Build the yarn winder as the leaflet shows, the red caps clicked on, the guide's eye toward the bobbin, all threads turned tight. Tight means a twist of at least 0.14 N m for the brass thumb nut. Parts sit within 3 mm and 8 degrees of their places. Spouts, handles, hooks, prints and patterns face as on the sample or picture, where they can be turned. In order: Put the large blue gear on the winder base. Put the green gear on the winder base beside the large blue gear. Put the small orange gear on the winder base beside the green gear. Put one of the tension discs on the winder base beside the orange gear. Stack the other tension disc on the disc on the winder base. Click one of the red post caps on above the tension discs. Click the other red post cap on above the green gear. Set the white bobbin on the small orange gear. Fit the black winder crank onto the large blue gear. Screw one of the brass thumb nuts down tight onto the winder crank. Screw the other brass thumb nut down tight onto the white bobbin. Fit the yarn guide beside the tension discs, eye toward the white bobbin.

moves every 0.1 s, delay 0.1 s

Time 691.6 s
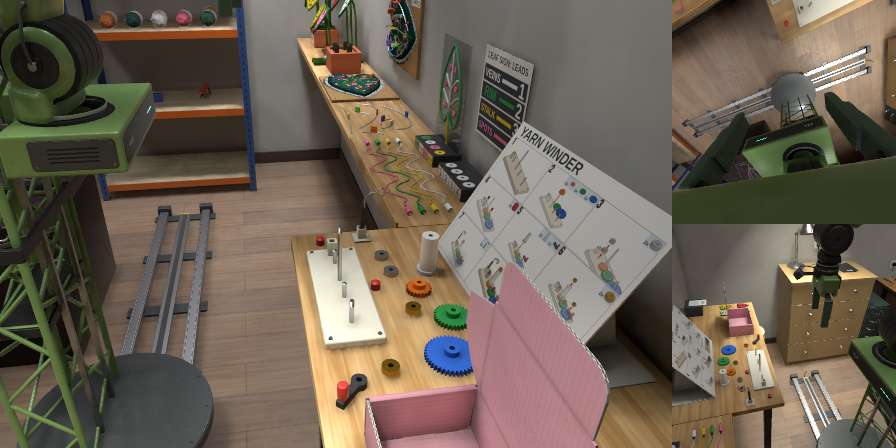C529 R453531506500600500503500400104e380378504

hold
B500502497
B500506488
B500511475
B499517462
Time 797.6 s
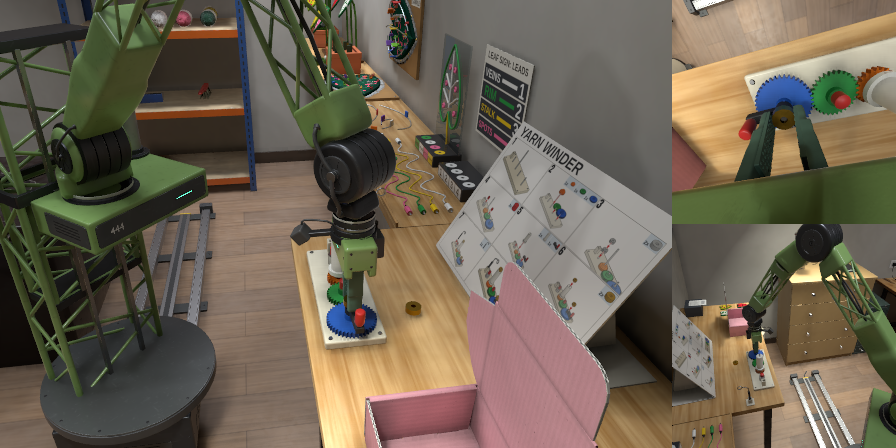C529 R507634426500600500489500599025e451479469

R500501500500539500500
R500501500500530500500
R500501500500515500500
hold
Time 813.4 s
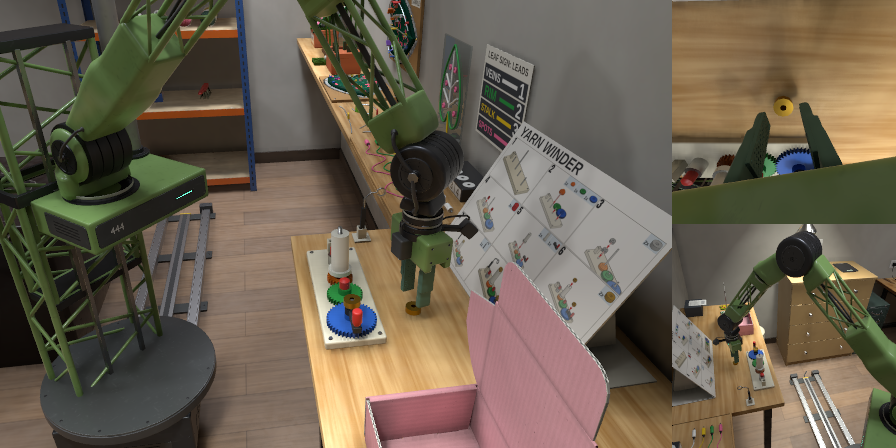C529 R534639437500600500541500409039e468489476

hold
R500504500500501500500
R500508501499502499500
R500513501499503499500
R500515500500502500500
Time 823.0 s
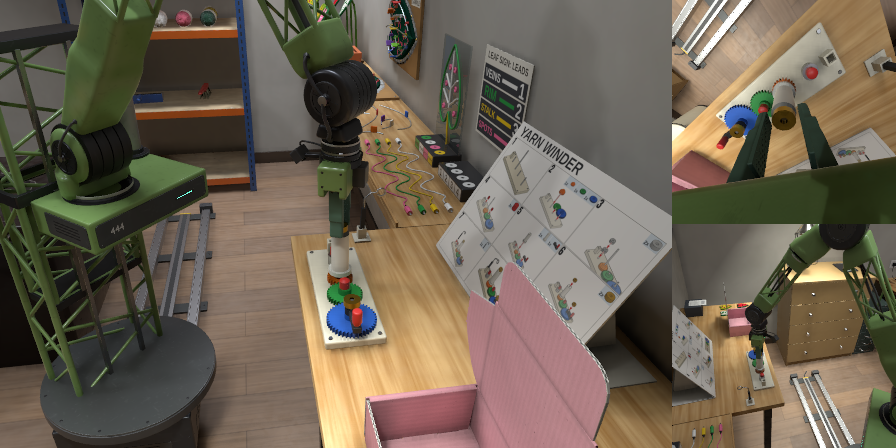C529 R502617456500600500522500598035e440463492

R500500500500461500500
R500500500500460500500
R500499500500460500500
R500500500500460500500
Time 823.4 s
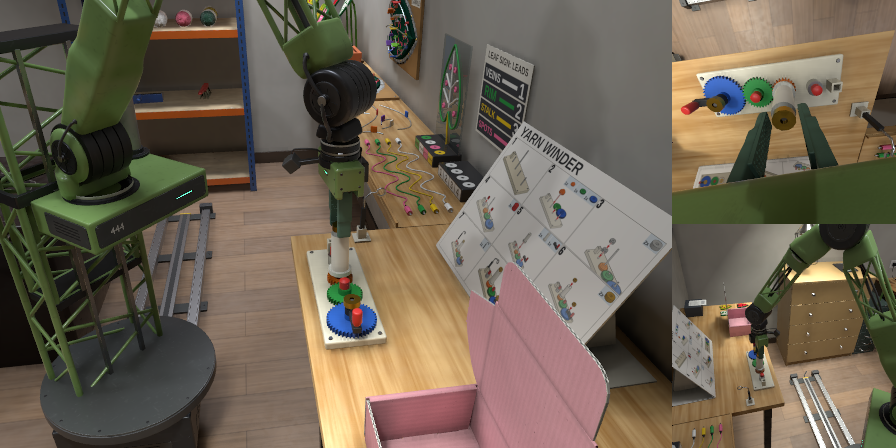C529 R502617456500600500464500593035e440463492

R500500500500460500500
R500500500500460500500
R500500500500460500500
R500500500500459500500
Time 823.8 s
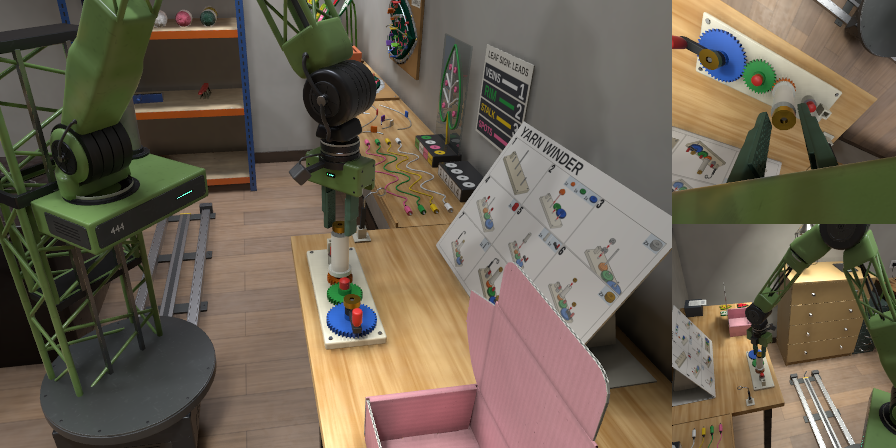C529 R502617456500600500413501549035e440463492

R500500500500459501500
R499500500500460500500
R500500500500460500500
R500500500499460500500
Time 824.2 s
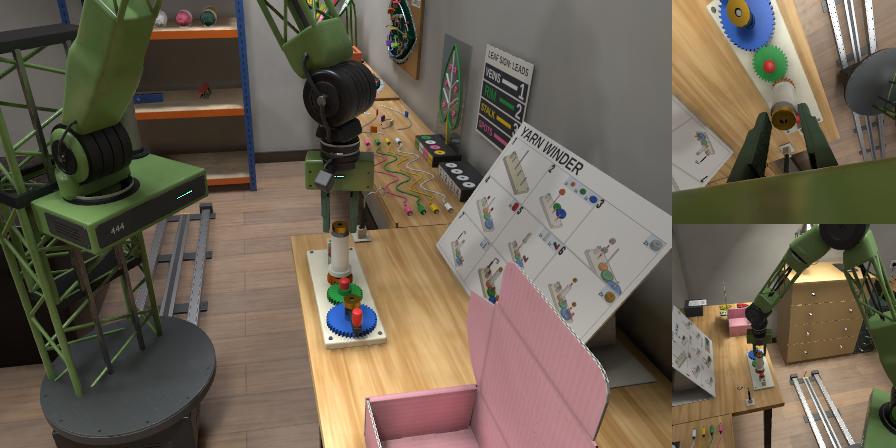C529 R502617456500600500400500497035e440463492

R501500501500460500500
R500500500500460500500
R500500500500460500500
R500500500500459501500
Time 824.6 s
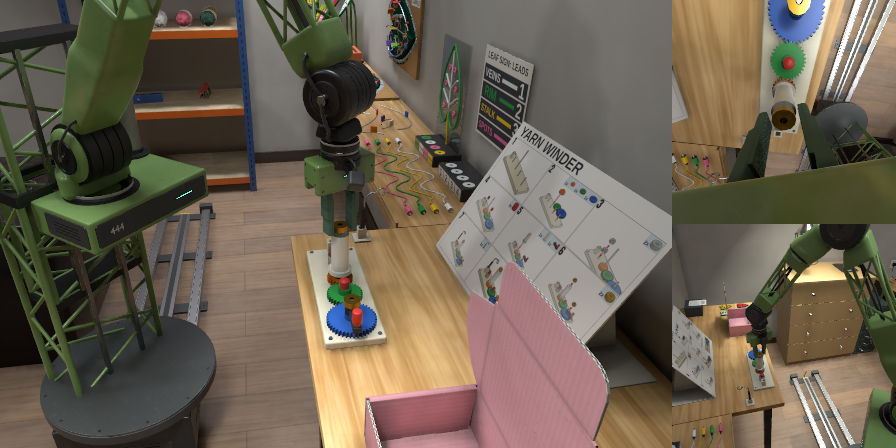C529 R502617456501600500420500440035e440463492

R500500500500459501500
R500500500500460500500
R500500500500460500500
R500500500500460500500
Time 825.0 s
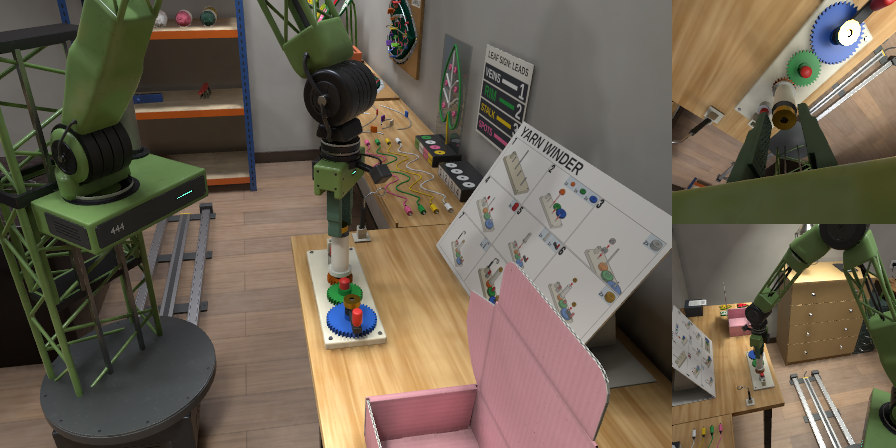C529 R502617456500600500469500405035e440463492

R500500500500460500500
R499500500500460500500
R500500500500460500500
R500500500500460500500
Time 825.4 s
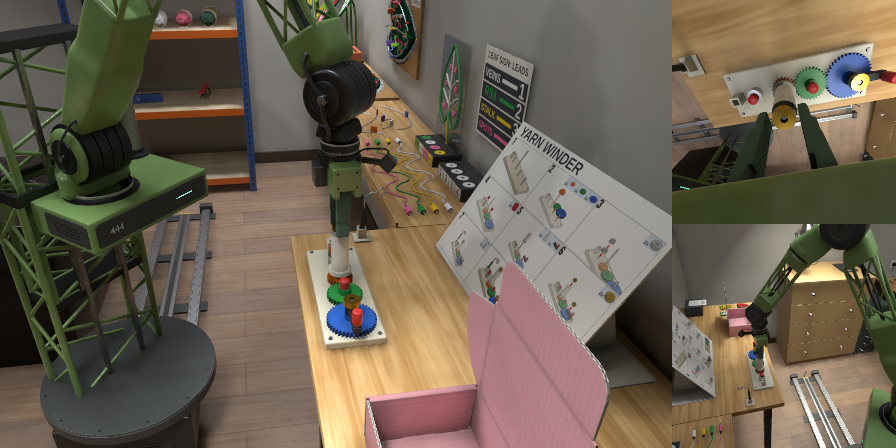C529 R502617456500600500529500404035e440463492

R500500500499459500500
R500500500499459500500
R500500500500460500500
R500500500500460500500
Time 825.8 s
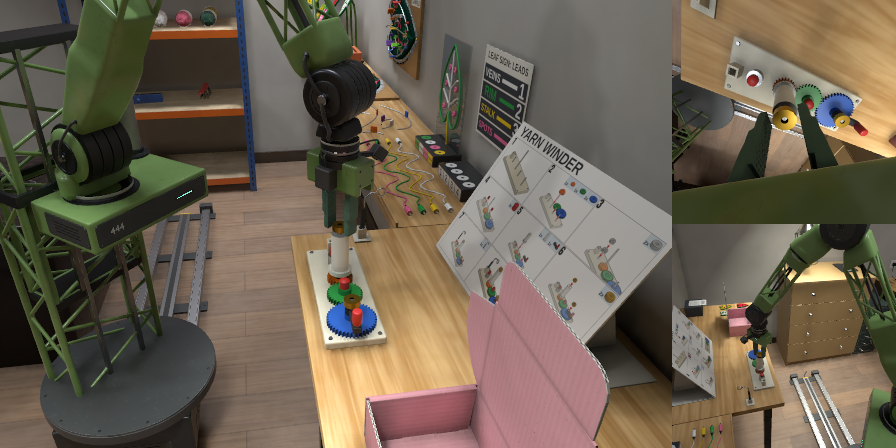C529 R502617456500600499579499439035e440463492

R500500500500460501500
R500500500500460501500
R500500500500460500500
R500500500500460500500
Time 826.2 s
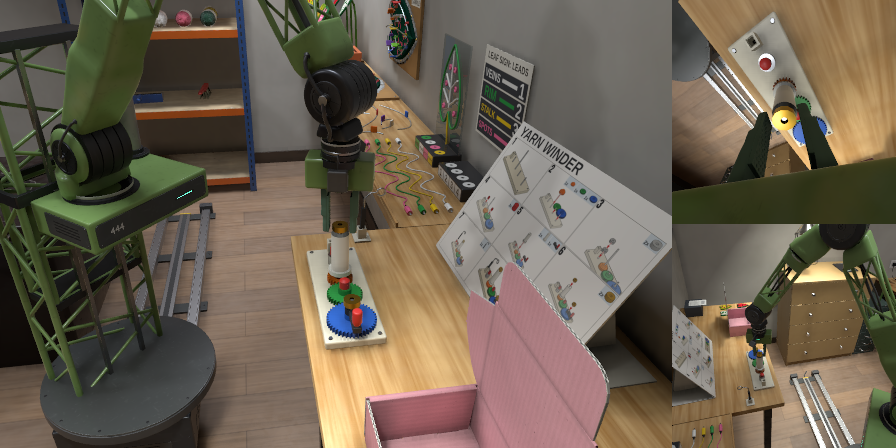C529 R502617456500600500600500496035e440463492

R500500500500461500500
R500500500500470500500
R500500500500481500500
R500500500500490500500
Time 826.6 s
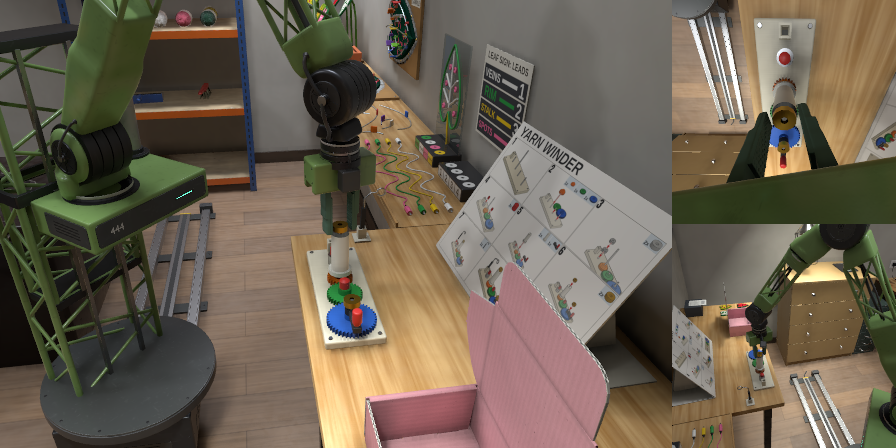C529 R502617456500600500589500545035e440463492

hold
hold
R500500500500500500482
hold
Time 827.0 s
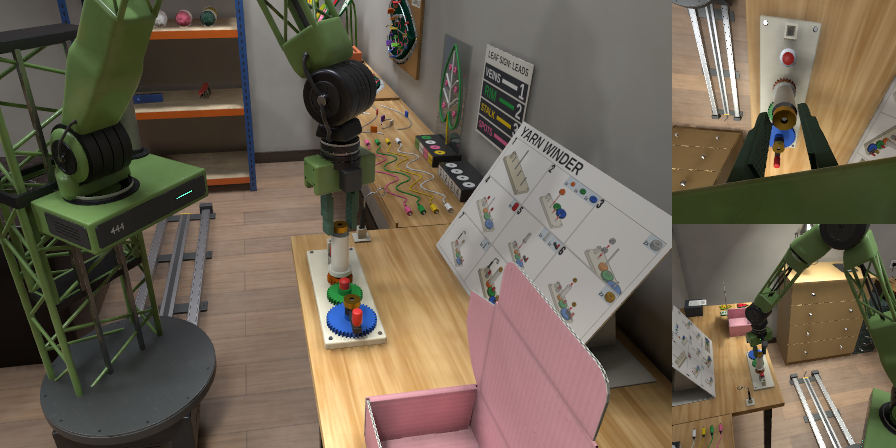C529 R502617456500600500587500550035e440463492

hold
hold
R500500500500502500500
R500500500500516500500
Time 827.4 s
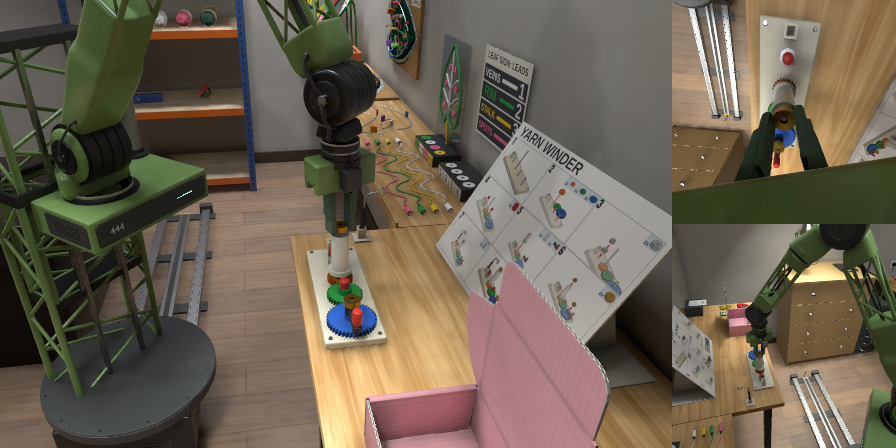C529 R502617456500600500587500550025e440463492

R500500500500531500500
R500500500500538500500
R500500500500539500500
R500500500500540500500
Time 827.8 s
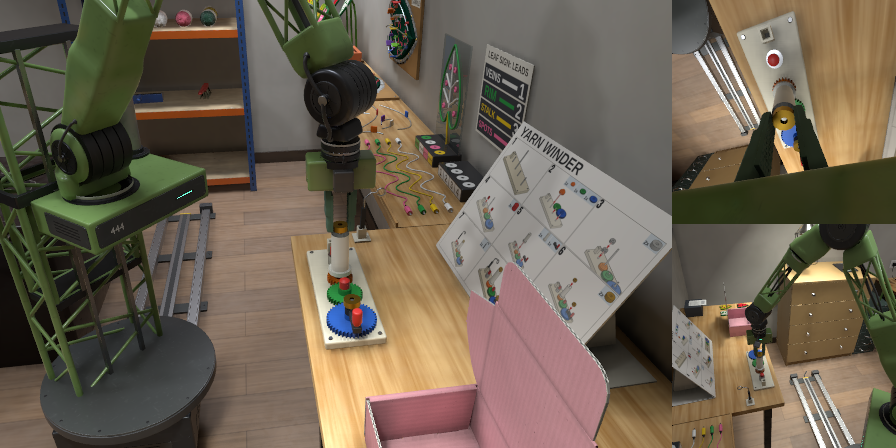C529 R502617456500600500600500506025e440463492

R500500500500540499500
R500500500500540499500
R499500500500540500500
R499500500500539500500
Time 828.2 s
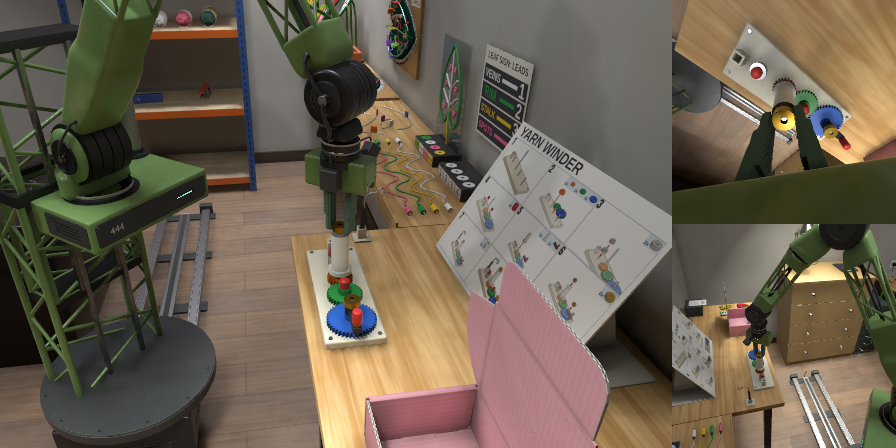C529 R502617456500600500585500448025e440463492

R499500500500539499500
R499500500500540500500
R499500500500540500500
R499500500500540500500
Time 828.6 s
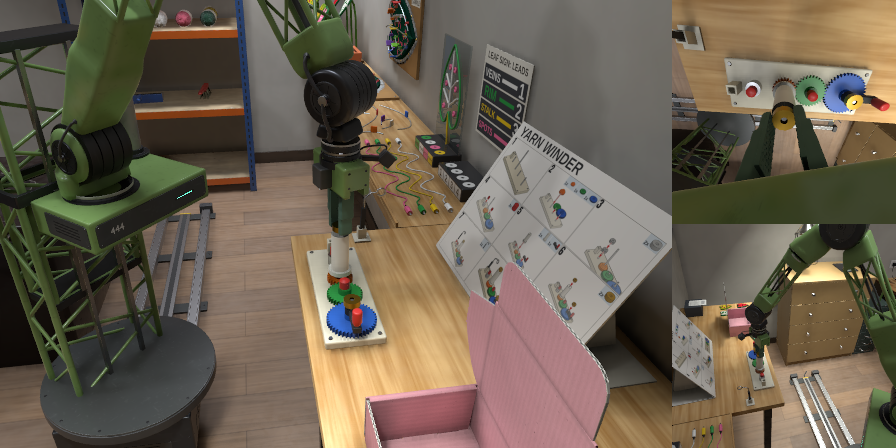C529 R502617456500600500541500409025e440463492

R499500500500540500500
R499500500500539500500
R499500500500539500500
R499500500500540500500
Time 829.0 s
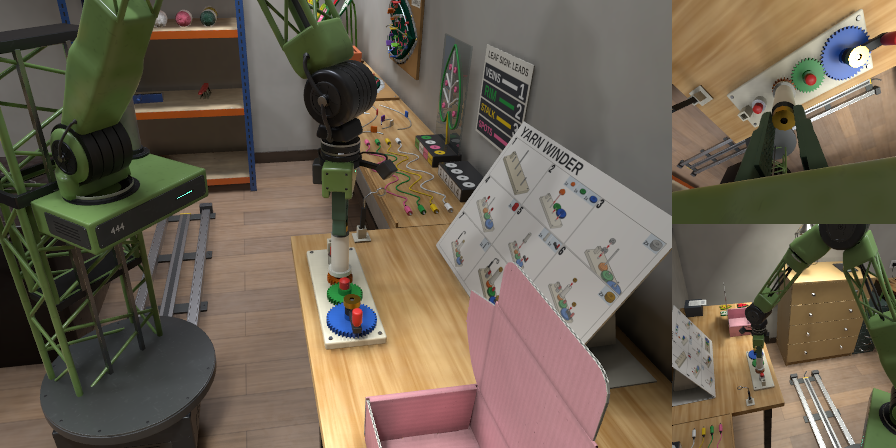C529 R502617456500600500482500402025e440463492

R499500500500540500500
R499500500500540500500
R499500501500540500500
R499500501500539500500
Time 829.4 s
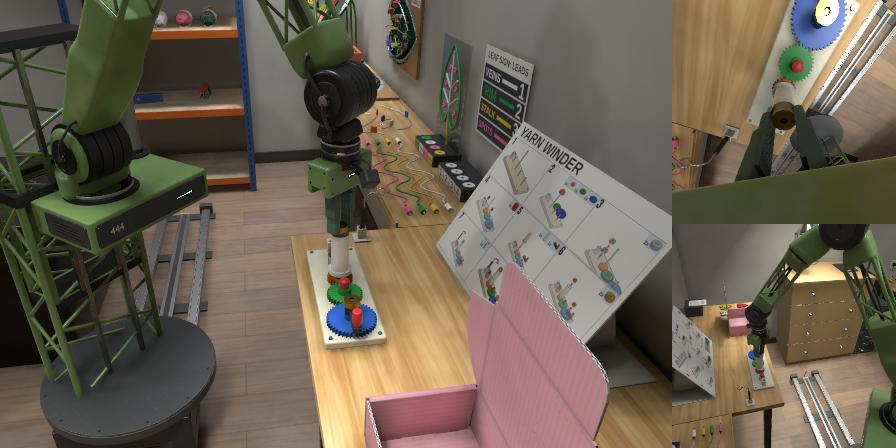C529 R502617456500600500429500430025e441463492

R499500501500539500500
R499500500500540499500
R499500500500540499500
R499500501500540500500
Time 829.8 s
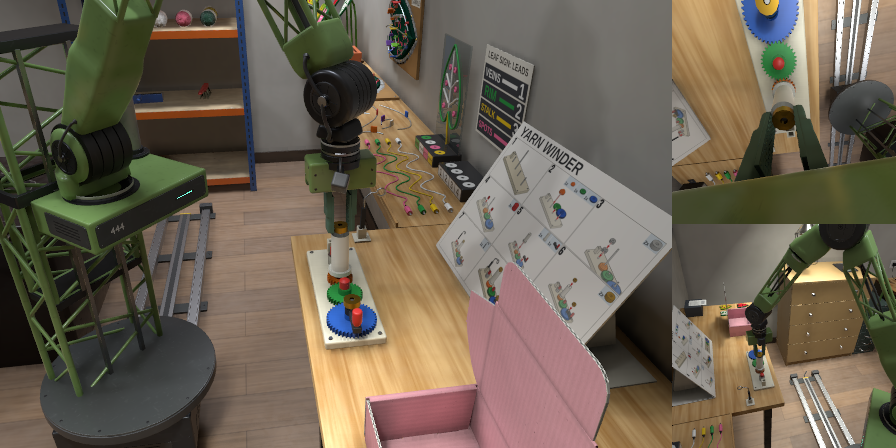C529 R502617456500600500402500482025e440463492

R500500501500540500500
R500500501500539500500
R500500501500539500500
R500500501500540499500
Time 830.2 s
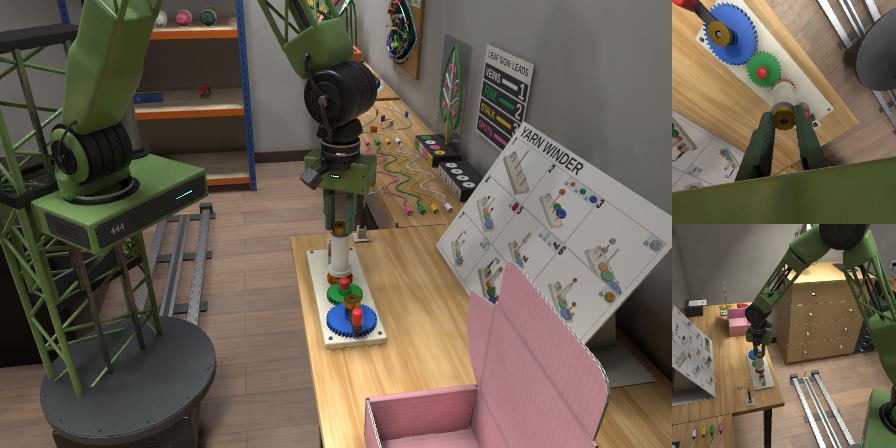C529 R502617456500600500409500541025e441463492

R500500500500540499500
R500500500500539500500
R500500501500539500500
R500500501500540499500
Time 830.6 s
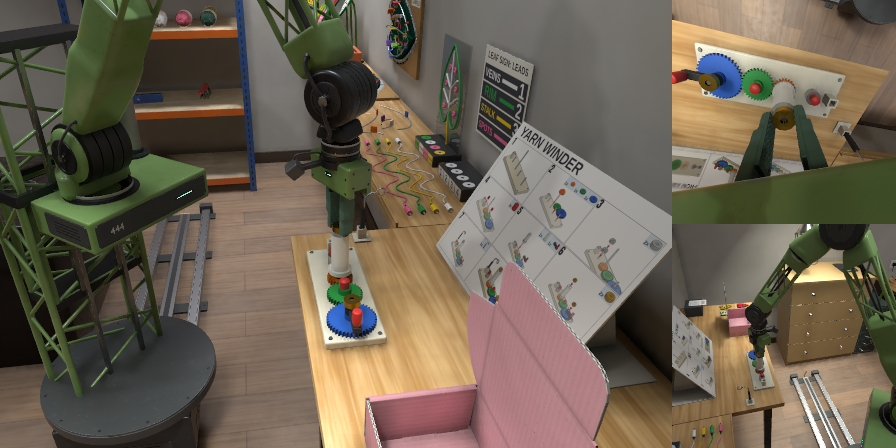C529 R502617456500600500448500585025e441463492

R500500501500540499500
R500500500500540500500
R500500500500540500500
R500500500500530500500
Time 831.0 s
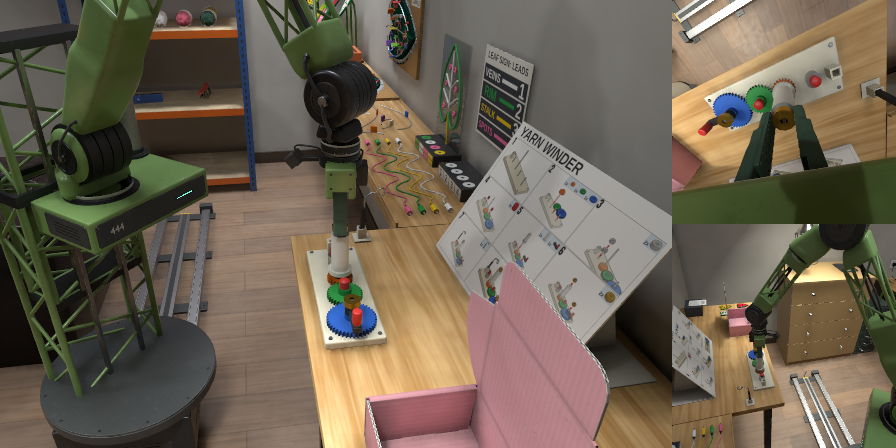C529 R502617456500600500506500600025e441463492

R500500500500514500500
hold
hold
R500500500500500500510
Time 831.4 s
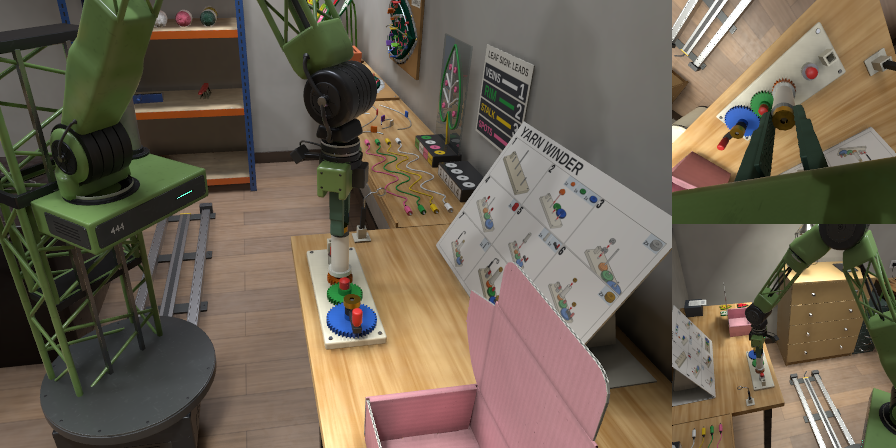C529 R502617456500600500526500597025e441463492

hold
hold
hold
R500500500500497500500
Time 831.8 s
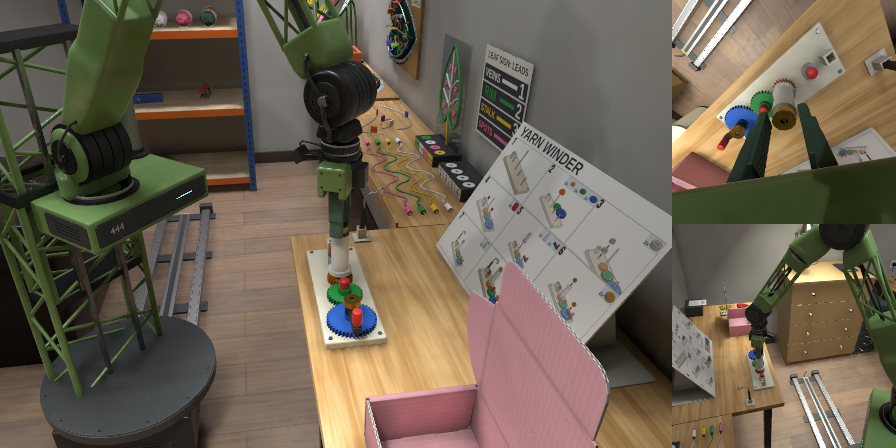C529 R502617456500600500526500596035e441463492

R500500500500483500500
R500500500500468500500
R500500500500461500500
R500500500500460500500
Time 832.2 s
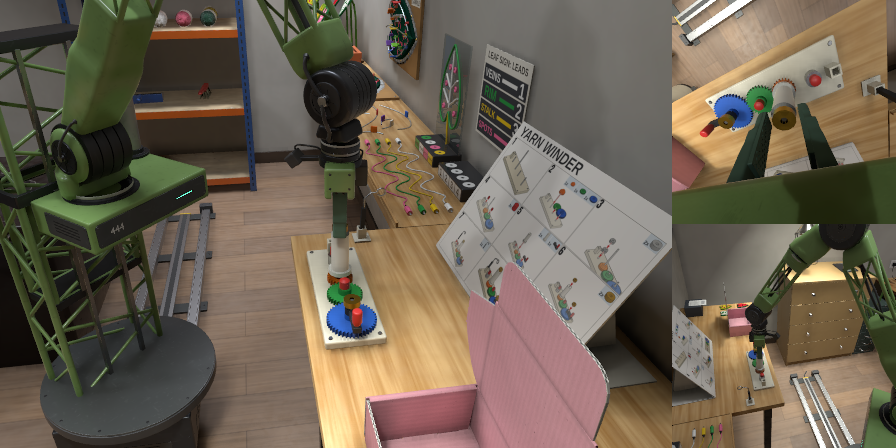C529 R502617456500600500494500600035e441463492

R500500500500460500500
R500500500500460500500
R500500500500459500500
R500500500500459500500
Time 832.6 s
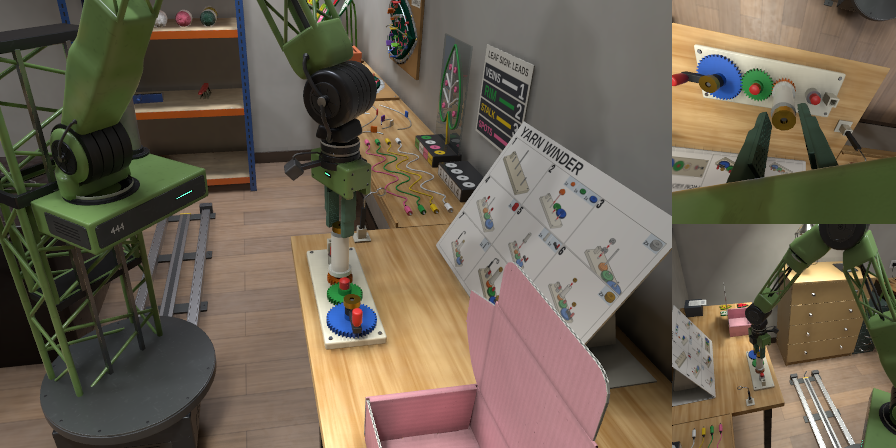C529 R502617456500600500431500573035e440463492

R500500500500460500500
R500500500500460500500
R500500500500460500500
R500500500500460500500
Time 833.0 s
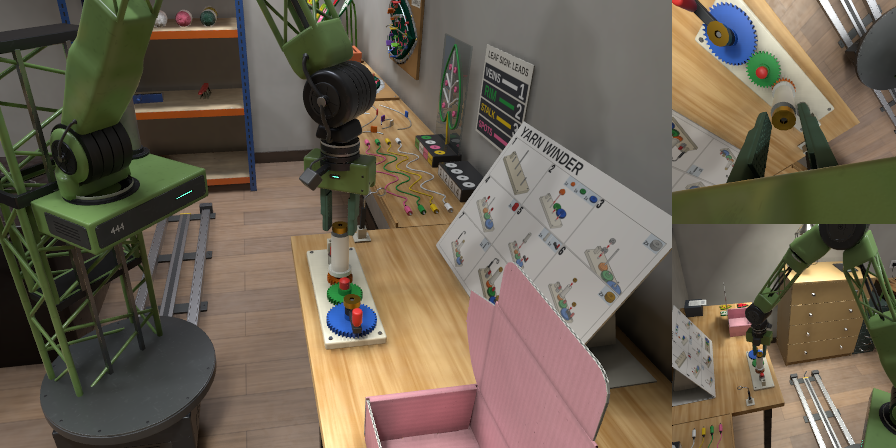C529 R502617456500600500404500527035e440463492

R500500500499460500500
R500500500499460500500
R500500501500459501500
R500500500500459501500
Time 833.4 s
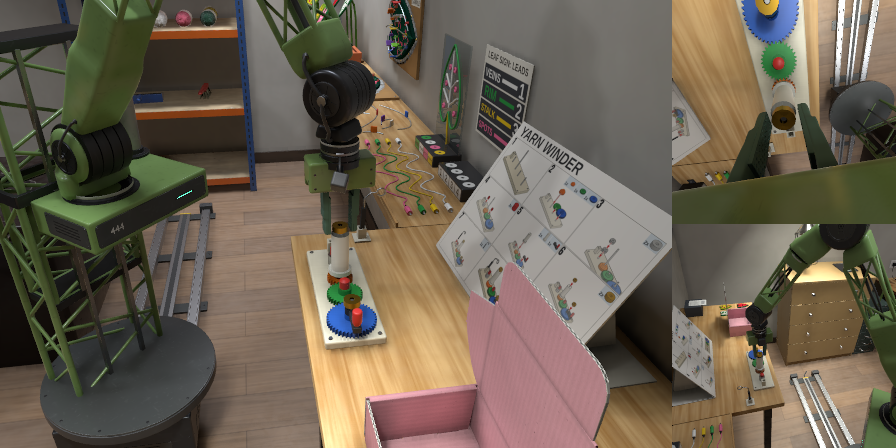C529 R502617456500600499406500467035e440463492

R500500500500460500500
R500500500500460500500
R500500500500460500500
R500500500500460500500
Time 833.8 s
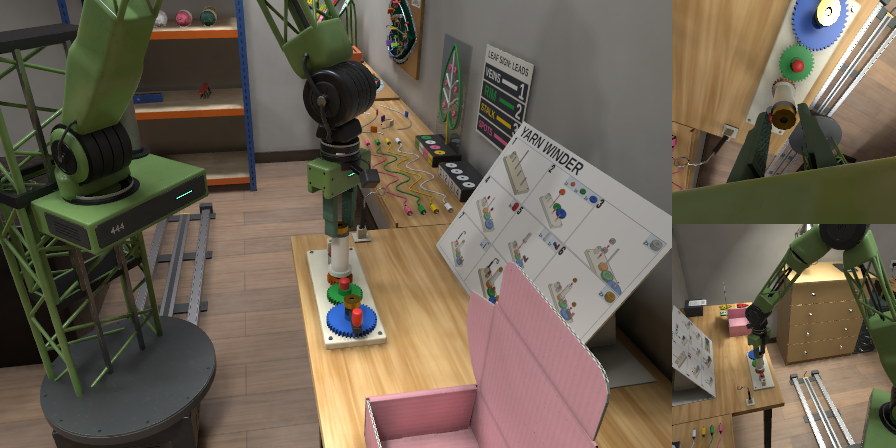C529 R502617456500600499448500414035e440463492

R499500500500460500500
R500500500500460501500
R500500500500460501500
R500500500500459500500
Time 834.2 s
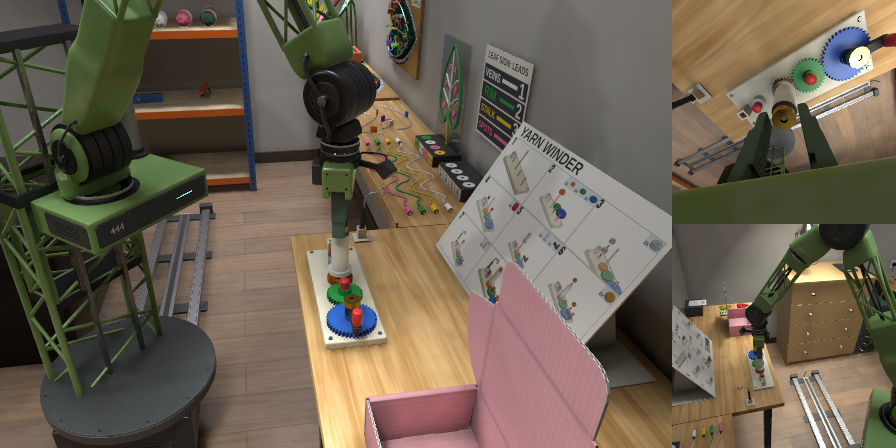C529 R502617456500600500499500400035e440463492

R500500500500459500500
R500500500500460500500
R500500500500460500500
R500500500500460500500
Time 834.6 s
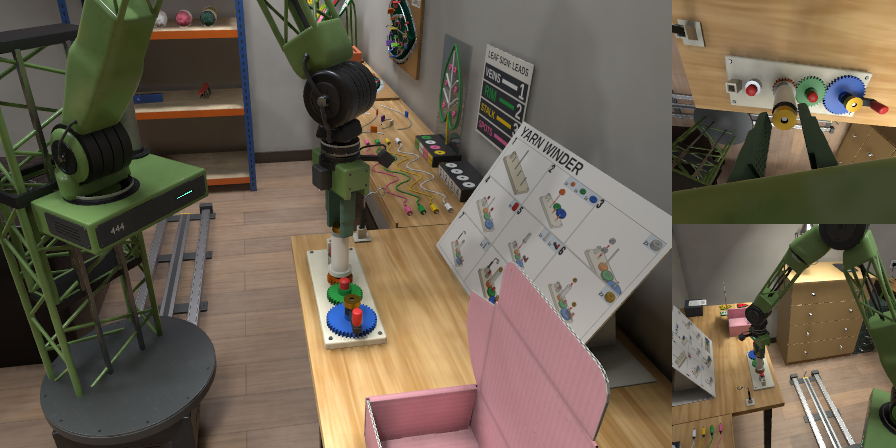C529 R502617456500600500563500423035e440463492

R500500500500460500500
R500500500500460500500
R500500500500460500500
R500500500499459500500
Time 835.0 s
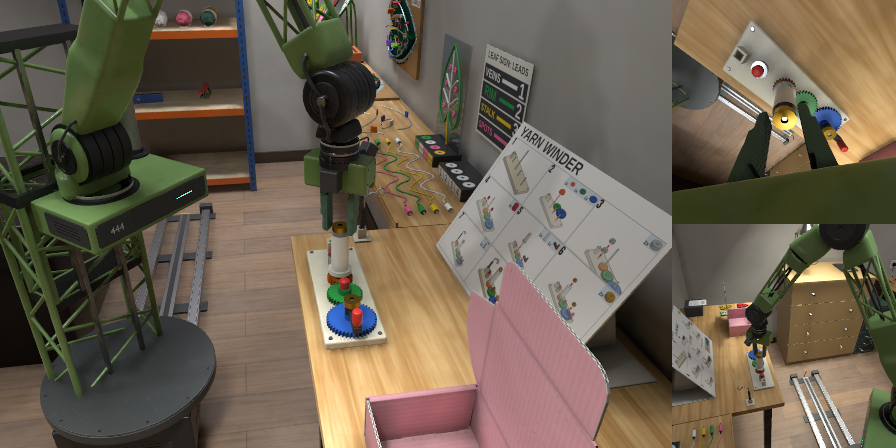C529 R502617456500600500594500466035e440463492

R500500500499459500500
R500500500500460500500
R500500500500461500500
R500500500500470500500
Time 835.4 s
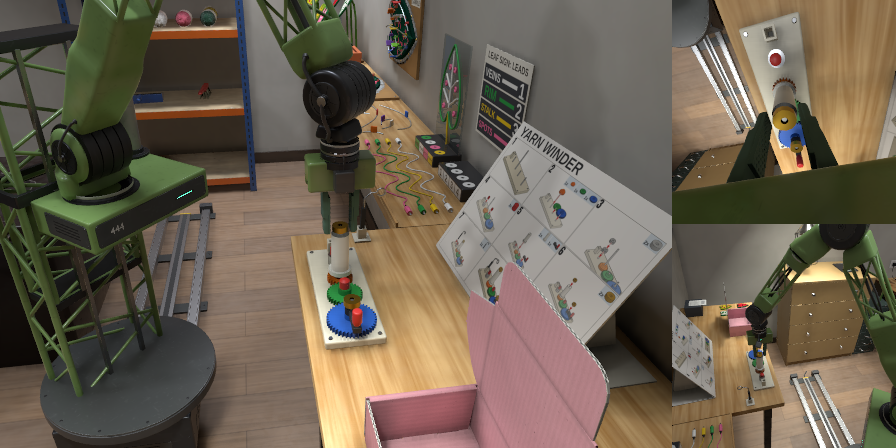C529 R502617456500600500596500526035e440463492

R500500500500481500500
R500501500500491500500
R500500500
hold
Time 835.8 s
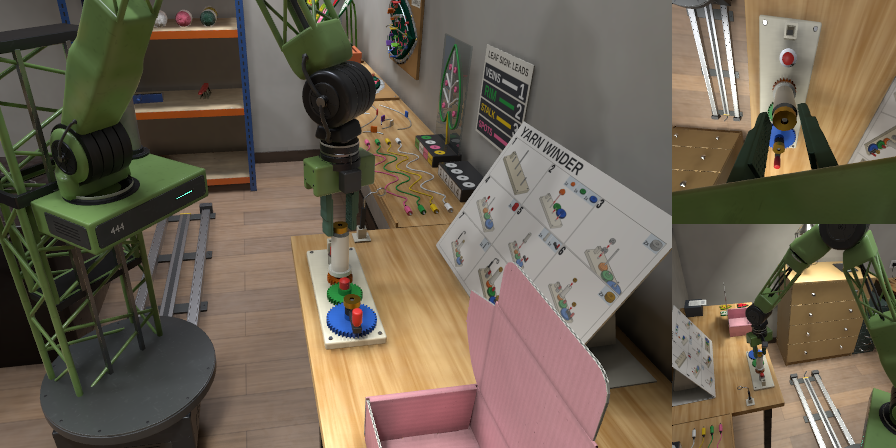C529 R502617456501600500587500550035e440463492

R500500500500500500482
hold
hold
hold
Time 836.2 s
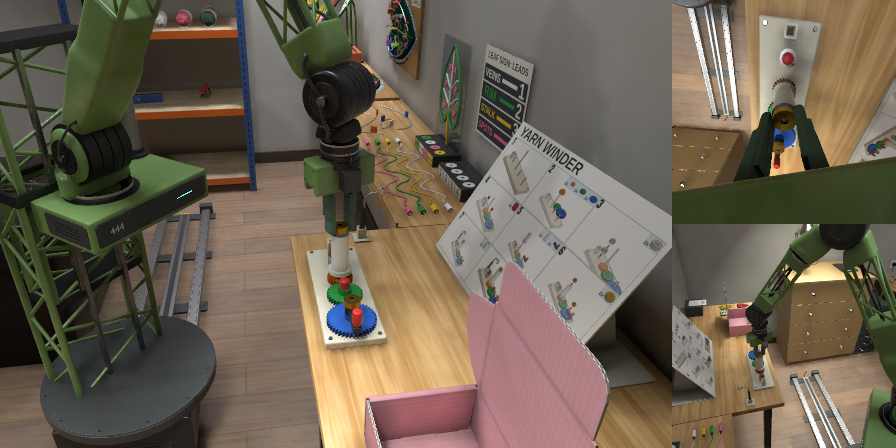C529 R502617456501600500587500550025e440463492

hold
hold
R500500500500502500500
R500500500500515500500
